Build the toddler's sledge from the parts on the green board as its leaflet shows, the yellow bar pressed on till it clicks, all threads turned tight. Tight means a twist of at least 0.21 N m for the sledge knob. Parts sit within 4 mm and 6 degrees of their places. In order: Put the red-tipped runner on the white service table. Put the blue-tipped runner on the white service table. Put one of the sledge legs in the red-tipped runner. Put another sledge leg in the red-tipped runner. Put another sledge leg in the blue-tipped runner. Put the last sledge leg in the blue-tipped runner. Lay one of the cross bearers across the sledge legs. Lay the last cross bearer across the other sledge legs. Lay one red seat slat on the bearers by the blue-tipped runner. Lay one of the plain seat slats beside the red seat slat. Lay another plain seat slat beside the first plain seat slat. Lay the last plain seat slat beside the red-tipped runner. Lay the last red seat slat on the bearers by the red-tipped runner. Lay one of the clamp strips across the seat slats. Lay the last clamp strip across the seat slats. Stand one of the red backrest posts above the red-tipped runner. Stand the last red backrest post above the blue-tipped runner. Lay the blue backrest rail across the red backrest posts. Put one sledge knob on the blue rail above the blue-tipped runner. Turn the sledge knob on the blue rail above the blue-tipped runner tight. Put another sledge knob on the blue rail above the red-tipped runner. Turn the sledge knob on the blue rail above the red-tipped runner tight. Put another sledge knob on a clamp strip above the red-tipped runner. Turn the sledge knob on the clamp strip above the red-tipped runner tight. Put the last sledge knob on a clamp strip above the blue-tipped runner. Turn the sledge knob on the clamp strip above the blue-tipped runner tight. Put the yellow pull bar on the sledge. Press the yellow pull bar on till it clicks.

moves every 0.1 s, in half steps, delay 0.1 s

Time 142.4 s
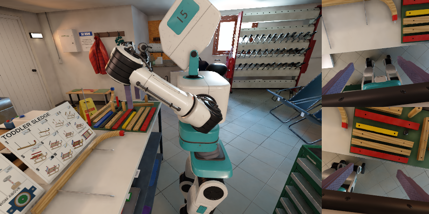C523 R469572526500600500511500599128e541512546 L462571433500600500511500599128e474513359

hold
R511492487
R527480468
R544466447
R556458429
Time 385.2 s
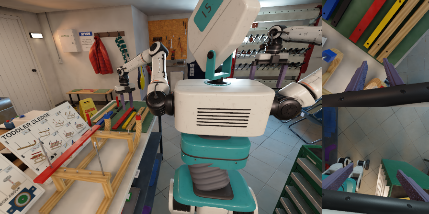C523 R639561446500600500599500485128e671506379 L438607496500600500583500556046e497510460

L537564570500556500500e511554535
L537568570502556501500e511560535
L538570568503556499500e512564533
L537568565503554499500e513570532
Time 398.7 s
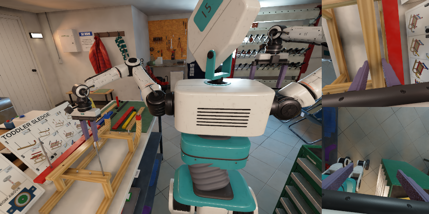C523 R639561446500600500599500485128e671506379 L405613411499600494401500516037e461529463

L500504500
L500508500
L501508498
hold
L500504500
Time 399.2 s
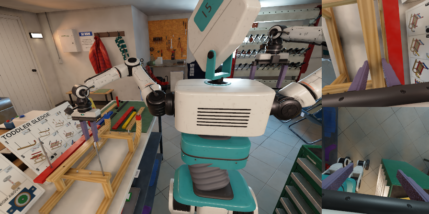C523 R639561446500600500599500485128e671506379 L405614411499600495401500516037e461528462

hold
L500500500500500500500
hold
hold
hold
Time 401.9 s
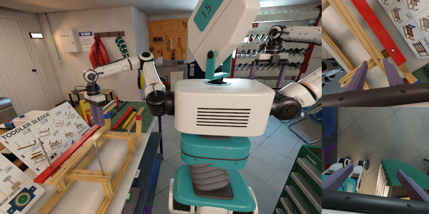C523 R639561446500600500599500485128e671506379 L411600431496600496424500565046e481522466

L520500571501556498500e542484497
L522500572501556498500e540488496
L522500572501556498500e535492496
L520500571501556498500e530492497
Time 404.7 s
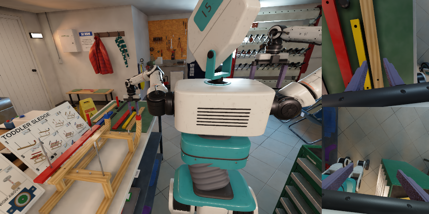C523 R639561446500600500599500485128e671506379 L440633525500600500599500484046e490542475

L471508506507500542500
L466508505507500546500
L464508506507500549500e578540496
L466508505507500549500e572548493
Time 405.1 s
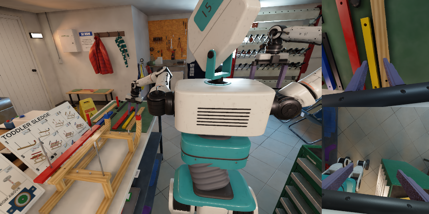C523 R639561446500600500599500485128e671506379 L433635526471596505594530484046e505545475

L474506505506500539500
L482508503504500528500
L488516500502500515500
L497522501
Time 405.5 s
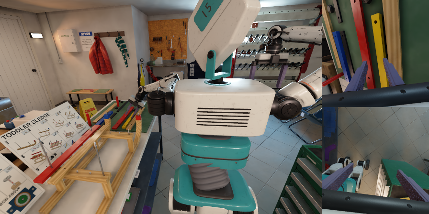C523 R639561446500600500599500485128e671506379 L427637527444582509581557487046e517556474

L502514501
L503506499
L506500499
L508494498
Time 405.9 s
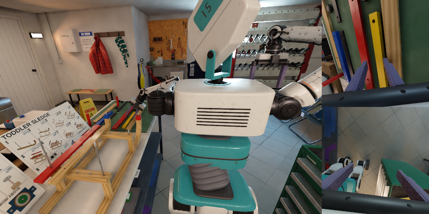C523 R639561446500600500599500485128e671506379 L427640527442581510580559487046e518559474

L507482500500500500500
L502470501
L498478499
hold
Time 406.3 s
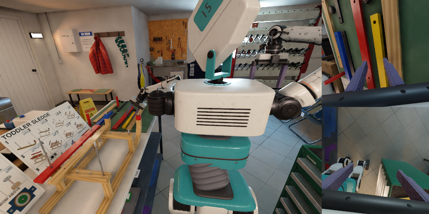C523 R639561446500600500599500485128e671506379 L428636527442581510580559487046e520557473

L500500500
hold
L503500499499500497500
L508500498497500486500
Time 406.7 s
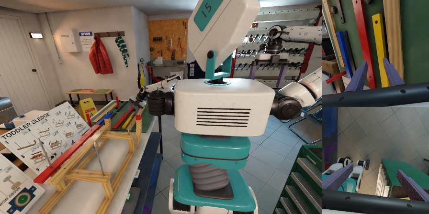C523 R639561446500600500599500485128e671506379 L428635527442581510580558487046e520556473

L518500497495500474500
L526498495494500461500e441442508
L532496494493500451500
L534494495494500449500
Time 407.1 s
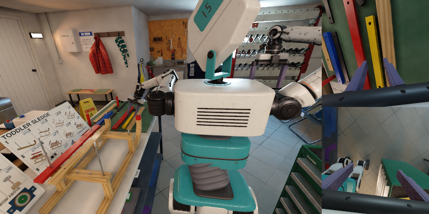C523 R639561446500600500599500485128e671506379 L433635526463593506591538485046e512548475

L534494498493500451500
L530494497494500461500
L521494496494500471500
L511496497497500482500
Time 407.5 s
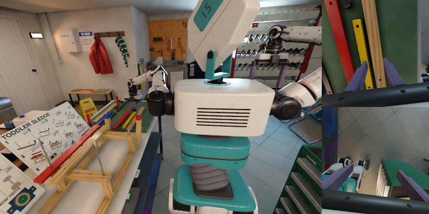C523 R639561446500600500599500485128e671506379 L440633525495600501598505483046e495542475

hold
hold
hold
L500522500
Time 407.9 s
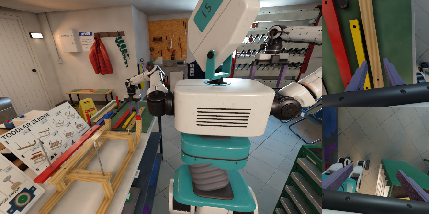C523 R639561446500600500599500485128e671506379 L440633525500600500599500483046e491542475

L500542500
L498542499e492516502
L497530501
L500524500
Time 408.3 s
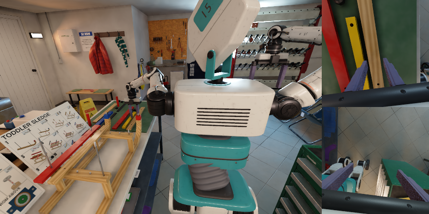C523 R639561446500600500599500485128e671506379 L440641525500600500599500483046e490545476

L500524500
L500524500
L500522500
L500512500
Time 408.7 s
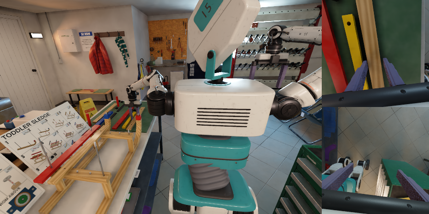C523 R639561446500600500599500485128e671506379 L440646525500600500599500483046e489549477

L500504500
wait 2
L500500500500498500460
L500500500500498500460
L500500500500500500460
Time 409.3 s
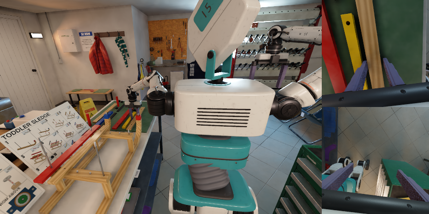C523 R639561446500600500599500485128e671506379 L440647525500600500599500484046e489550477

hold
L500500500500500500462
hold
hold
hold
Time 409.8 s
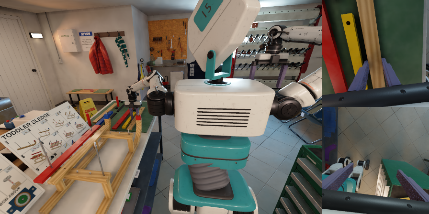C523 R639561446500600500599500485128e671506379 L440647525500600500599500484037e489550477

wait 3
L500476500
L500454500
L502446501
L502452501
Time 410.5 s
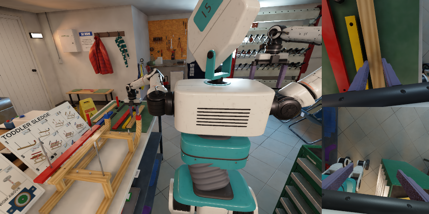C523 R639561446500600500599500485128e671506379 L440641525500600500599500484037e490547476

L500472500
L498492499
hold
hold
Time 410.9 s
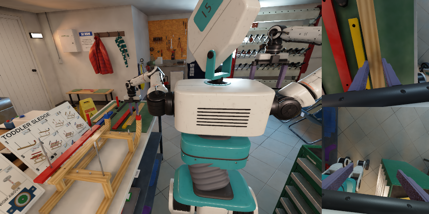C523 R639561446500600500599500485128e671506379 L440636525500600500599500484037e491543476

L493476481502490501500
L484450462502480501500
L475426445500472500500
L471414433498466499500
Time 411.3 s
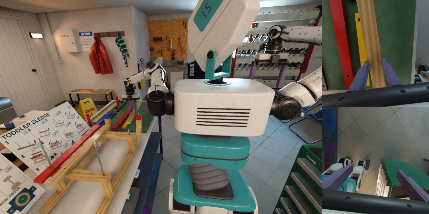C523 R639561446500600500599500485128e671506379 L438628519500600501600500494037e493539475

L470410427498462499500e507438476
L469408425498462499500e504440474
L468408426498462499500e501446472
L470408427498462499500e498450473
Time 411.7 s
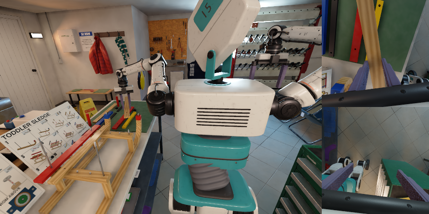C523 R639561446500600500599500485128e671506379 L430606501500600501596500527037e495522468

L471408426498462499500e498454473
L471408426499462502500e496456472
L472408427499462502500
L476408424498462499500
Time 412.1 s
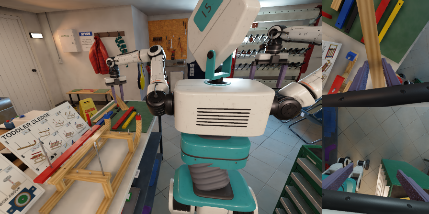C523 R639561446500600500599500485128e671506379 L424588487500600500586500551037e495514463

L476412420498460499500
L478422414500458500500e492466471
L482442402500452500500e493470472
L484464392498446499500e494480480
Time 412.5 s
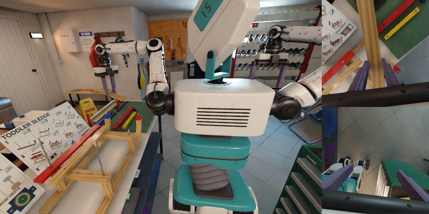C523 R639561446500600500599500485128e671506379 L419569468500600501565499576037e493506457

L488482389498444499500e492488486
L491494389499444502500e490492489
L495500389497446501500e486494492
L499500391498446499500e481494493
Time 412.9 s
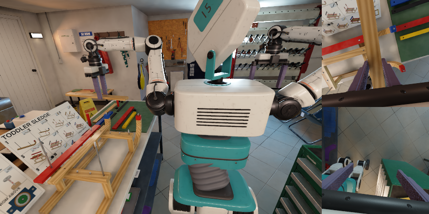C523 R639561446500600500599500485128e671507379 L416566440500600501521499598037e490502452

L500500392499444502500e476494493
L504500394497444501500e475496492
L509500398498444499500e470496491
L512500400498444499500e467498489
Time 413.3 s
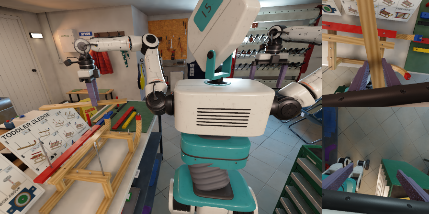C523 R639561446500600500599500485128e671506379 L417566419500600501483499599037e486501451

L516500402497446501500e467498489
L518500406497446501500e465498488
L520498407499444502500e461498483
L522498408498444499500e457498478
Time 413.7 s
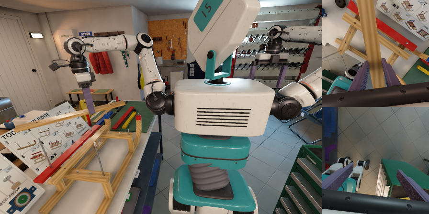C523 R639561446500600500599500485128e671506379 L421566398500600501443499582037e478500448

L523500409498446499500
L522500410497446501500
L518500424497454501500
L514500443498466499500
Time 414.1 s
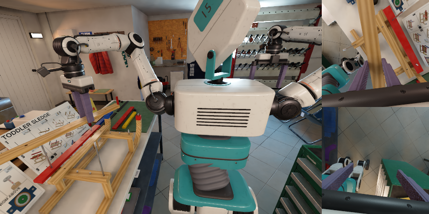C523 R639561446500600500599500485128e671506379 L426566378500600501414499551037e468499441

L507498469498482499500
hold
hold
hold
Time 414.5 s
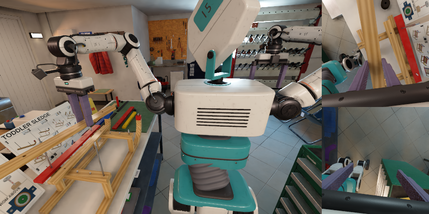C523 R639561446500600500599500485128e671506379 L427566372500600500409500541037e463500438

L500500500 B500500501
B500500511
B500500527
R499500502 L498500499 B500500544
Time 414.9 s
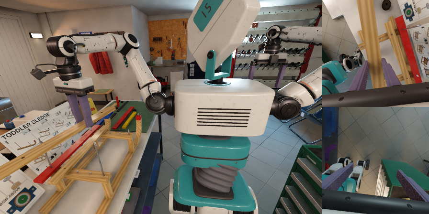C523 R637561448500600500599500487128e671506381 L427566369500600500408500539037e462500437

L499500497 B500500555
B500500558
L500498500499498502500 B500500552
R500500500 L500498500 B500500539
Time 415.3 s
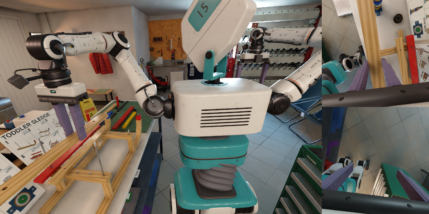C523 R624561461500600500600500504128e669506399 L431566348500600501403500523037e454499422

B500500522
B502500506
R503500500 L500500503499502499500 B509500499
R503502500 B519500498
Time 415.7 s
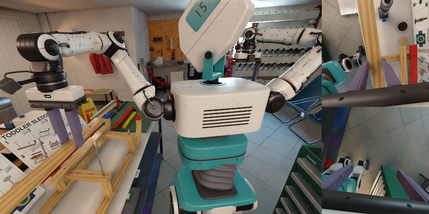C523 R619561465500600500600500509128e667506409 L432566342500600500401500517037e451500414

B530500500
B539500500
L500498503 B547500500
R500500503 B553500500
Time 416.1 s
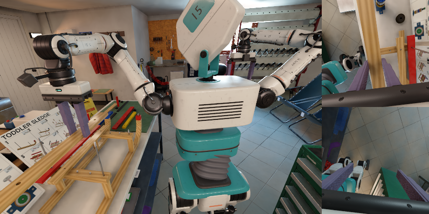C523 R618561482500600500600500509128e666507426 L431566359500600500402500517037e449500433

B558500500
B562500500
B565500500
B566500500
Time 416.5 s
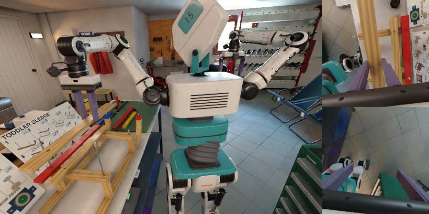C523 R616561506500600500600500509128e664506446 L428566383500600500402500517037e447500453

B565500500
B563500500
B559500500
B554500500
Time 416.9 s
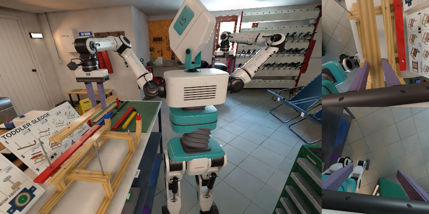C523 R613561535500600500600500509128e661506475 L426566412500600500402500517037e445500482

B547500500
B539500500
B531500500
B522500500
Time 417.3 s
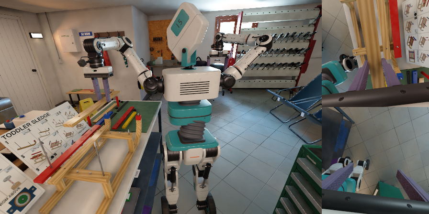C523 R611561556500600500600500509128e659506497 L424566433500600500402500517037e443500504

B512500500
hold
hold
hold
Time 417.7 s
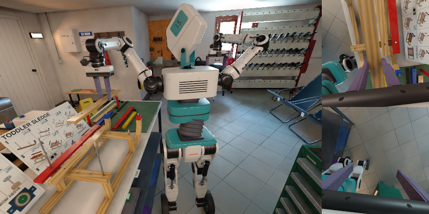C523 R611561560500600500600500509128e658506503 L423566437500600500402500517037e442500510

hold
hold
L499522484
L495548466
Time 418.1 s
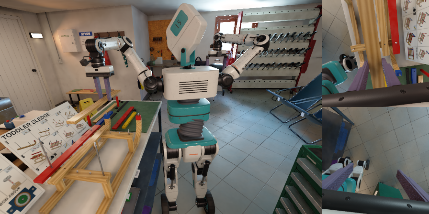C523 R611561560500600500600500509128e658506503 L423567436500600500402500518037e442500510

L492570452e448522458
L492584441e440528447
L491592436e436538440
L492592438499498501500e428556441
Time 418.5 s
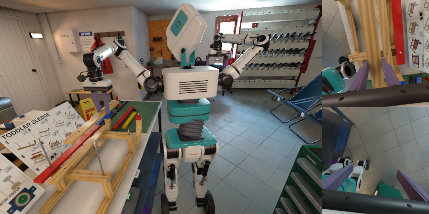C523 R611561560500600500600500509128e658506503 L422584425501600501402500518037e432503500

L494582445e427574448
L493570453e435582460
L495550466e454570473
L497530480e470552484
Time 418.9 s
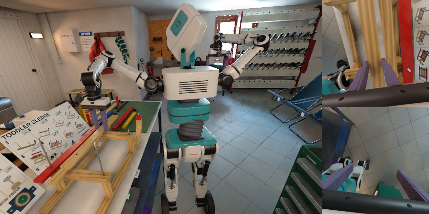C523 R611561560500600500600500509128e658507503 L420601414500600501401500517037e417518488

L499520487e480536488
L499520487e486528489
L499522490e487526490
L499522490e489526491
